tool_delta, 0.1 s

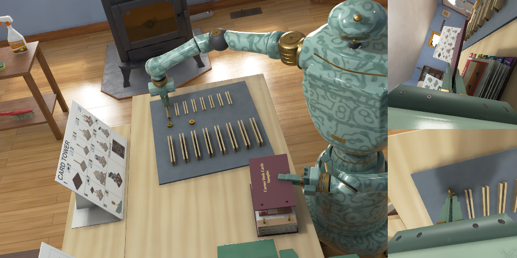R -325 1222 1517, 1 100 2, 99 -1 15, 4. L 112 1149 951, -96 2 28, 6 99 14, 5. Base. Camera 1257, -11 67 73, 99 16 0

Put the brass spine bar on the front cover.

R500500477500500500496 L500500500500500500495 B500500500
